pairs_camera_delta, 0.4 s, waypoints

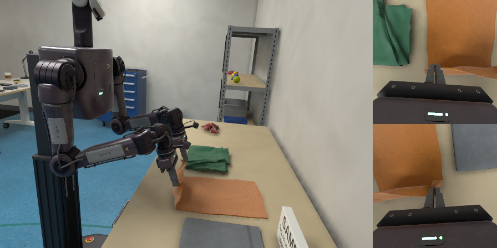R -43 228 998, 25 94 24, -14 28 -95, 4. L -5 160 1192, 25 93 25, -13 29 -95, 2. Base. Camera 1417, 6 -95 -29

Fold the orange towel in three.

R: position x=+33 y=+9 z=-2 rotation rx=+1.1 ry=-2.5 rz=+8.4 grip=-4 | L: position x=+37 y=+10 z=-2 rotation rx=+0.9 ry=-2.1 rz=+7.6 grip=+2 | base forward=+0 left=+0 turn_left=+0.0
